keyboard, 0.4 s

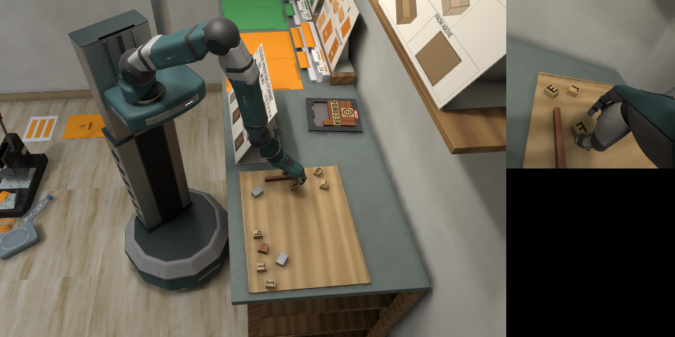R 152 1109 864, 12 98 16, 82 -1 -57, 26, tips 15 18 125, 15 75 125, 6 44 74. Base. Camera 1172, 0 77 63, 100 0 0

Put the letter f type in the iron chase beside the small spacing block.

> w4 k20 q28 j6
